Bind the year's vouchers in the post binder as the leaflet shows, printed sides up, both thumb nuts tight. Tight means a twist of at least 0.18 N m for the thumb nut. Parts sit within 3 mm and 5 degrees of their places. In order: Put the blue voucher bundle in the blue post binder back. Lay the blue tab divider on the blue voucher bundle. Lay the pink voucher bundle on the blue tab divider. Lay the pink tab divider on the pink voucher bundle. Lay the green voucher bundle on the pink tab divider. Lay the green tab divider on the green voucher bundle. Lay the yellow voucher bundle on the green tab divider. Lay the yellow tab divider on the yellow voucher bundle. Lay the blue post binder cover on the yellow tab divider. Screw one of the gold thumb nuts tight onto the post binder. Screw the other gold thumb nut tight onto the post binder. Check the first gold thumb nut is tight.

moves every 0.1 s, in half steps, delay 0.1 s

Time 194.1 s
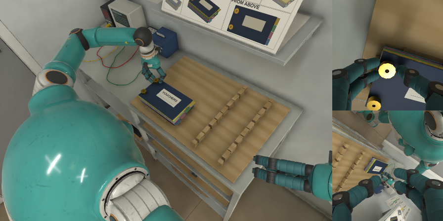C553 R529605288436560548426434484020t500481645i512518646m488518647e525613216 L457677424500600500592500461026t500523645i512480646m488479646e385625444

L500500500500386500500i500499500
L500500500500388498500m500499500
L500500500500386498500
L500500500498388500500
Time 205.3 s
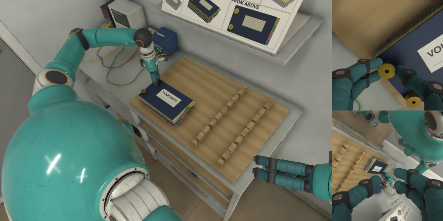C553 R530605288436560548426434484020t500481645i512518646m488518647e525613216 L457678423500600500499500400018t500519645i512484646m488483646e385625444

L498500502500614502500e500486502
L500500502500614500500
L500500502500614500500
L500500502500614500500
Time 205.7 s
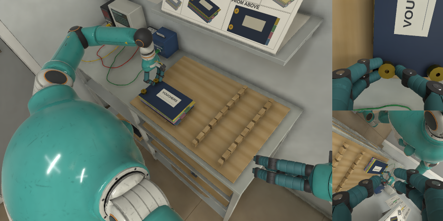C553 R529605288436560548426434484020t500481645i512518646m488518647e525613216 L457678423500600500425499434018t500519645i512484646m488483646e385622444

L500500502502614500500
L500500502502602500500
L502500502500582500500
L502500502500548500500
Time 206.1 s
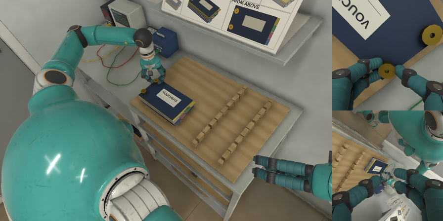C553 R529605288436560548426434484020t500481645i512518646m488518647e525613216 L457678423500600500400500506018t500519645i512484646m488483646e385621444

L502500502500518500500
hold
hold
L502500502500478498500t500493498i500504499m500504499
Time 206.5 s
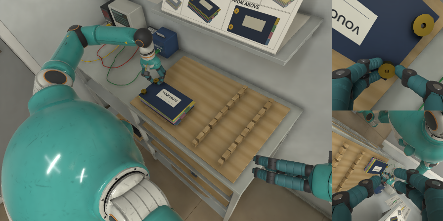C553 R529605288436560548426434484020t500481645i512518646m488518647e525613216 L457678424499600500402499521018t500519645i512484646m488483646e385621444

L504498501500454498500t500498500i500501500m500501500
L504498501500424498500t500501500i500499500m500499500
L502500502500398500500t500502500i500497500m500498500
L502500500498388500500t500502499i500497500m500497500
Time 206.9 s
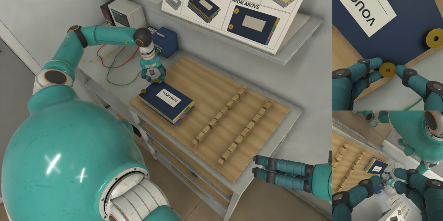C553 R529605288436560548426434484020t500481645i512518646m488518647e525613216 L457678424500600500402500480021t500521646i512484646m488483646e385622444

L500500500498386500500
L500500500500386500500e500500500
L500500500500388500500
L500500500500388500500
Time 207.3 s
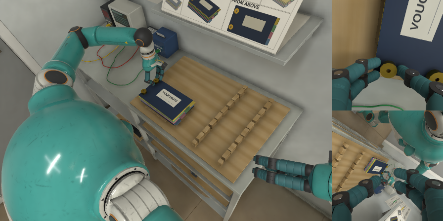C553 R529605288436560548426434484020t500481645i512518646m488518647e525613216 L457678424500600500450500413025t500523645i512481646m488480646e385623444

L500502500498386500500
L500500500500386498500t500499500
L500500498500386500500
L500500498498386500500i500498500m500499500
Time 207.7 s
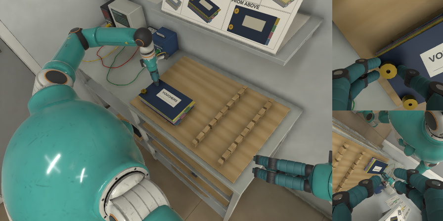C553 R530605288436560548426434484020t500481645i512518646m488518647e525613216 L457678424500600500531500405025t500523645i512481646m488480646e385624444

L500500500498386500500
L500500500500388500500
L500500500500386500500i500499500m500499500
L500500500500386500500t500501500i500499500
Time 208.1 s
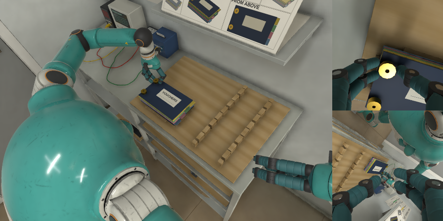C553 R529605288436560548426434484020t500481645i512518646m488518647e525613216 L457678424500600500592500460026t500522645i512479646m488479646e385626444

L500500502500386500500
L500500500500386500500
L500500500498386500500e500502500
L500500500498386500500
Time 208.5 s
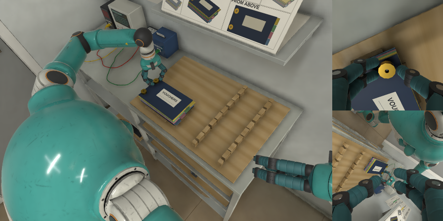C553 R530605288436560548426434484020t500481645i512518646m488518647e525613216 L457678424500600500591500542027t500523645i512479646m488479646e386628443

L500500500500386500500
L500500500500388500500
L500500500500386500500
L500500500500386500500
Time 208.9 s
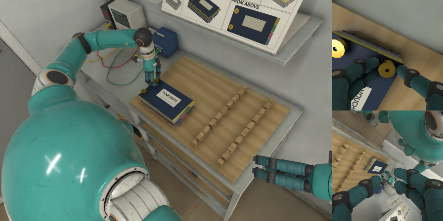C553 R530605288436560548426434484020t500481645i512518646m488518647e525613216 L457678424500600500528500596027t500523645i512479646m488479646e386629443

L500502500498388498500
L500500500498388498500
L500500500500388500500
L500500500500400502500
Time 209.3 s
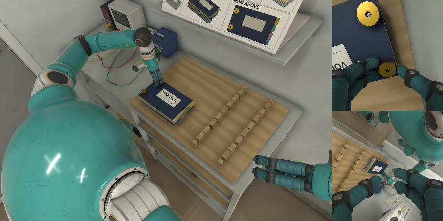C553 R529605288436560548426434484020t500481645i512518646m488518647e525613216 L457678424501600500447500585027t500523645i512479646m488479646e386632442

L500500500500418500500
L500500500500450500500
hold
hold
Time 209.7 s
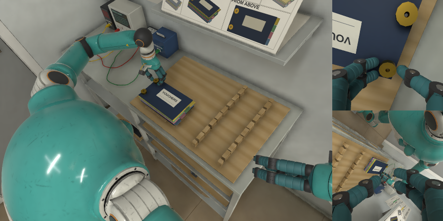C553 R529605288436560548426434484020t500481645i512518646m488518647e525613216 L457678424500600500413500550027t500523645i512479646m488479646e386634442

hold
L500500500500504498500t500496500i500504500m500504500
L500500500498510498500
L498500500498518500500i500504500m500504500
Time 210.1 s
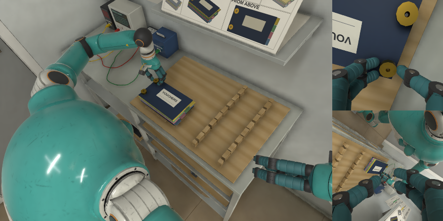C553 R530605288436560548426434484020t500481645i512518646m488518647e525613216 L457678424501600500414500552024t500521645i512480646m488480646e386634442

L500500500500530500500t500501500i500504500m500504500
L502500500502560500500i500504500m500504500
L500500500502592500500i500505500m500504500
L500502500500606500500t500499500i500501500m500499500
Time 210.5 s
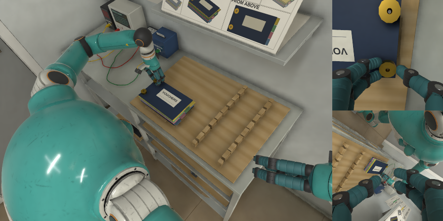C553 R530605288436560548426434484020t500481645i512518646m488518647e525613216 L457678424501600500437500578021t500522645i512483647m488484646e386633442

L498502500500612500500t500489497i500507497m500506497
L498500500502612500500t500480492i500515493m500514494
L500500500502612500500t500475488i500521491m500519492
L500500500502610500500t500477489i500519492
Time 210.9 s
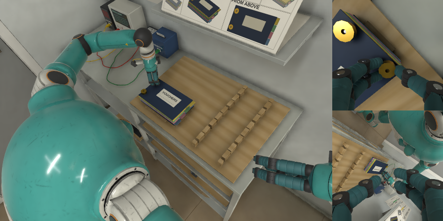C553 R530605288436560548426434484020t500481645i512518646m488518647e525613216 L457678424500600500513500599016t500518644i512485646m488486645e385631443

L500498500502612500500t500477489i500519492m500518492
L500498500502610500500
L500500502500610500500
L500498502500610500500
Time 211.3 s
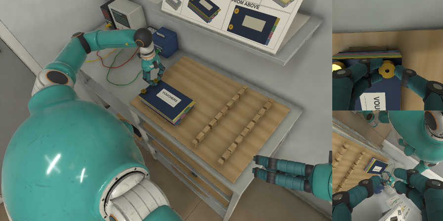C553 R530605288436560548426434484020t500481645i512518646m488518647e525613216 L457678423500600500582500558015t500518644i512485646m488487645e385629443

L500498502502610500500
L500500502502610498500
L500500502502610498500
L500498502502610500500
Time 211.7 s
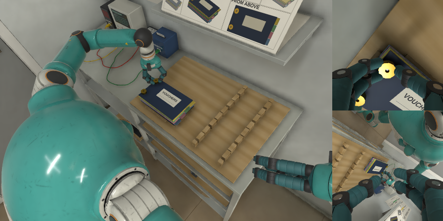C553 R529605288436560548426434484020t500481645i512518646m488518647e525613216 L457678423500600499598500479015t500518644i512486646m488487645e385627443

L500500502502610500500
L500500502502610498500
L500500502502612498500
L500500502500612500500
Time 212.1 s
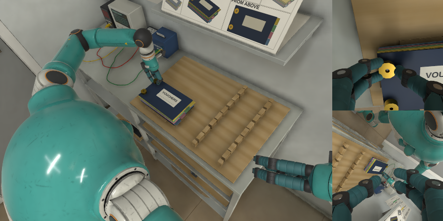C553 R529605288436560548426434484020t500481645i512518646m488518647e525613216 L457678423501600500552500415015t500518644i512486646m488487645e385626444

L502500502500610500500e500486502
L502500502502610500500
L502500502502610498500
L502500502500602500500
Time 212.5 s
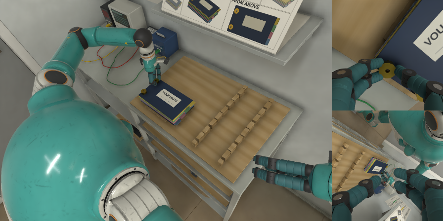C553 R529605288436560548426434484020t500481645i512518646m488518647e525613216 L457678424500600500473500404015t500518644i512486646m488487645e385623444

L502500502500594500500
L502500502500586500500
L502500500500578498500
L502500500500570498500
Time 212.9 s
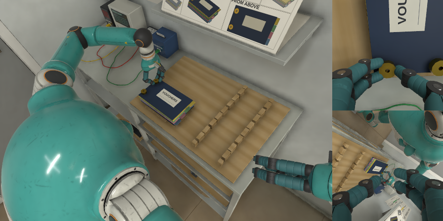C553 R529605288436560548426434484020t500481645i512518646m488518647e525613216 L457678424500600500419500442015t500518644i512486646m488487645e385622444

L502500500500566500500
L502500500502562500500
L502500500502556500500
L502500500500548500500
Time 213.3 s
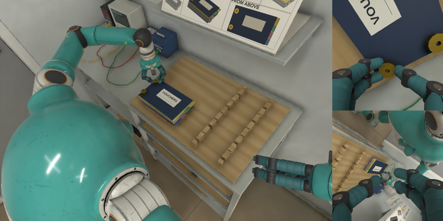C553 R529605288436560548426434484020t500481645i512518646m488518647e525613216 L457678424500600500401500485014t500518644i512486646m488487645e385622444

L502500500500542500500
L502500500500528500500
L502500500500516500500
L502500500500510500500
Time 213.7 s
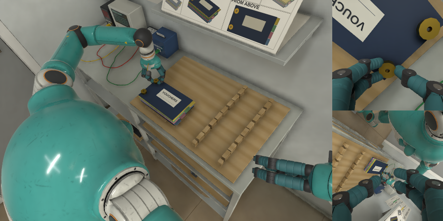C553 R529605288436560548426434484020t500481645i512518646m488518647e525613216 L457678424500600500401500511014t500518644i512486646m488487645e385622444

L502500500500510500500
L502500500500510500500
L502500500500510500500
hold
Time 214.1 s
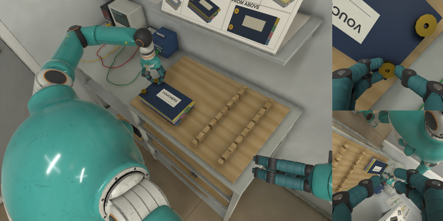C553 R529605288436560548426434484020t500481645i512518646m488518647e525613216 L457678424500600499402500519014t500518644i512486646m488487645e385621444

hold
L502498500500488500500t500482492i500514495m500514494
L502498498502474500500t500494498i500505499m500505499
L502498498502452500500t500501500i500499500m500499500
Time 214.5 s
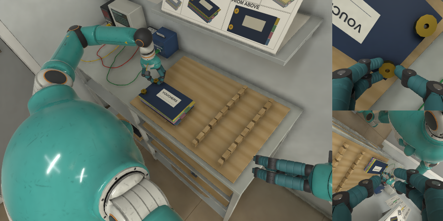C553 R529605288436560548426434484020t500481645i512518646m488518647e525613216 L457678424500600500401500515015t500518644i512486646m488487645e385621444

L500498500500428500500t500502500i500498500m500498500
L500498500498406498500t500502500i500496500m500497500
L500500500498390498500t500503500i500496500m500497500
L500500498498384500500t500504500i500493500m500492500e500500500
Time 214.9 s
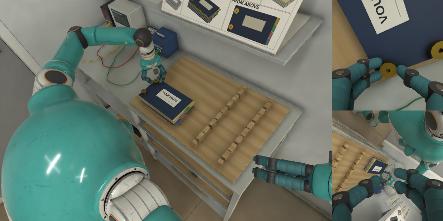C553 R529605288436560548426434484020t500481645i512518646m488518647e525613216 L457678424501600500409501458022t500522645i512483646m488484646e385622444

L500500500498382500500t500504500
L500500500500382500500t500501500
L498502500500382500500
L500500500498384500500
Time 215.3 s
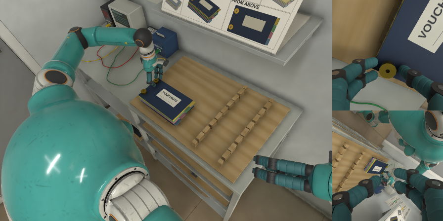C553 R530605288436560548426434484020t500481645i512518646m488518647e525613216 L457678423500600500474500403032t500526645i512477646m488477646e385623444

L500500500498384500500
L500500500500382500500
L500500500500382500500
L500500500498384500500
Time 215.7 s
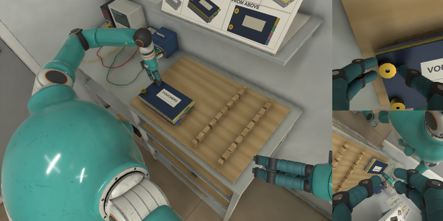C553 R530605288436560548426434484020t500481645i512518646m488518647e525613216 L457678424500600500557500418032t500525645i512476646m488476646e385625444

L500500500498382500500
L500500500500382500500
L500500500500382500500
L500500500500382500500
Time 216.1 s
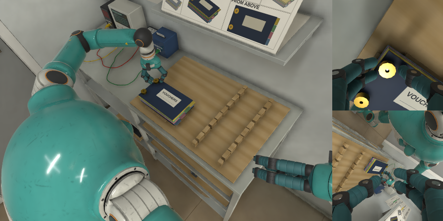C553 R530605288436560548426434484020t500481645i512518646m488518647e525613216 L457678424500600500600500491032t500525645i512476646m488476646e385627443

L500500500500386500500e500502500
L500500500500398498500
L500500500500416498500
L500500500498450500500
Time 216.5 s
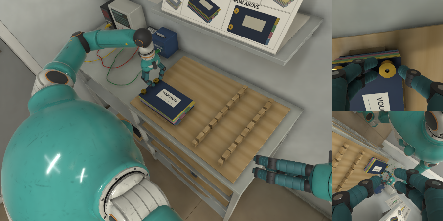C553 R530605288436560548426434484020t500481645i512518646m488518647e525613216 L457678424501600501576499565032t500525645i512476646m488476646e385628443

hold
L500500500500498500500
hold
Lt500497500i500503500m500503500
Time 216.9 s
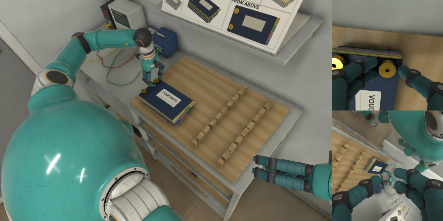C553 R530605288436560548426434484020t500481645i512518646m488518647e525613216 L457678424500600500566500575032t500525645i512476646m488476646e385629443

L502502500500504500500t500496500i500504500
L502502500500508502500m500504501
L502500500500510502500t500496501i500504501m500504501
L500500500500510500500t500496500i500504500m500504500
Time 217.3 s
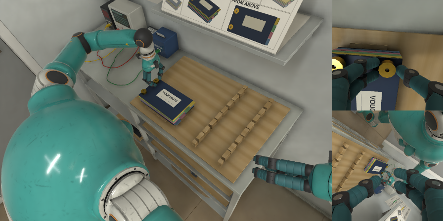C553 R529605288436560548426434484020t500481645i512518646m488518647e525613216 L457678423500600500569500572025t500521645i512480646m488479646e386629443

L500502500500516500500t500496500i500505500m500505500
L500502500500526500500t500499500i500501500m500505500
L500502500500536500500m500505500
L500502500500546500500m500502500
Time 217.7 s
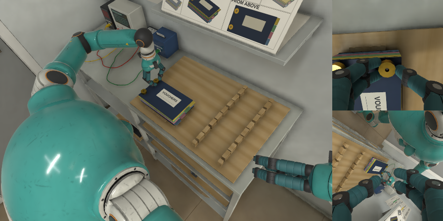C553 R529605288436560548426434484020t500481645i512518646m488518647e525613216 L457678423500600500579500561019t500520646i512482647m488484647e386629443

L500502500500552500500t500490496i500508497m500506497
L498502500500552500500t500480491i500516494m500513494
L498502502500550500500t500473487i500522491m500518492
L498500502502552500500
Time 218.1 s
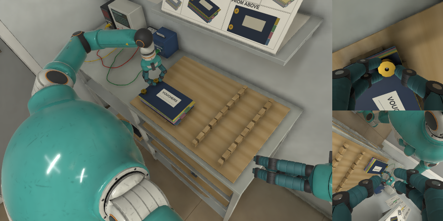C553 R530605288436560548426434484020t500481645i512518646m488518647e525613216 L458678423500600500596500528016t500518645i512483646m488487645e386628443

L499500504502552500500
L499500506502552500500i500522491m500513494
L499500506500550500500
L499500506500552500500
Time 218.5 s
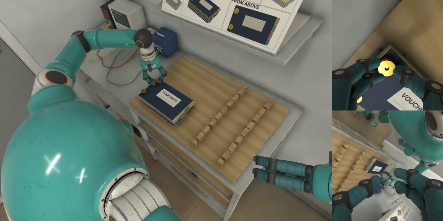C553 R529605288436560548426434484020t500481645i512518646m488518647e525613216 L457678422500600500600500491013t500516645i512483646m488489645e386627443

L501500508502552500500
L501500508502552500500
L501500508502552498500
L501500508500552498500
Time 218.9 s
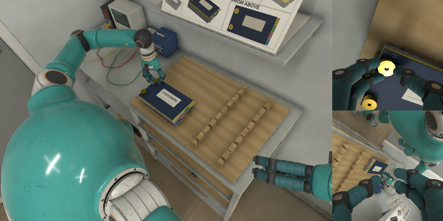C553 R529605288436560548426434484020t500481645i512518646m488518647e525613216 L457678423499600500589501455013t500516645i512482646m488489645e386626443

L503500508502552500500
L503498508502552500500
L505498507502552500500
L505500505500552498500
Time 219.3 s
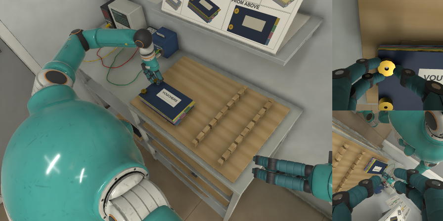C553 R529605288436560548426434484020t500481645i512518646m488518647e525613216 L457678423499600500566500425014t500516645i512482646m488489645e385626444

L505500505500552498500i500524490m500512495
L503500504500552500500
L504500501500552500500
L504500501500552498500
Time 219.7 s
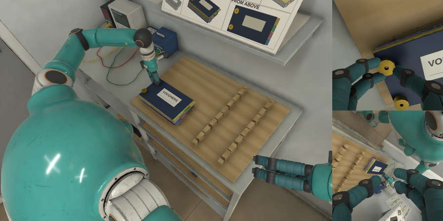C553 R529605288436560548426434484020t500481645i512518646m488518647e525613216 L457678423499600500534500406013t500516644i512482646m488490645e385625444

L504500501500554498500
L506500499500554500500
L506500499500552500500
L506500499500554498500
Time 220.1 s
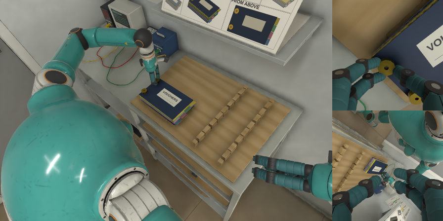C553 R529605288436560548426434484020t500481645i512518646m488518647e525613216 L457678424499600501496501400013t500516644i512482646m488490645e385624444

L506500497500554498500
L508500497498554500500
L508500497498552500500
L507500495498552498500
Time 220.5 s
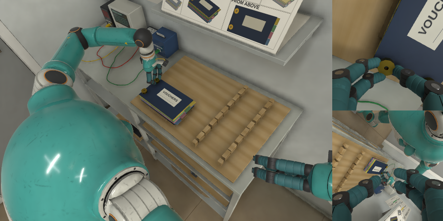C553 R529605288436560548426434484020t500481645i512518646m488518647e525613216 L456678424499600501460500408012t500516644i512481646m488490645e385623444

L507500495500554498500
L507500493500554498500i500525489m500510495
L507500493498554500500
L506500491498554500500
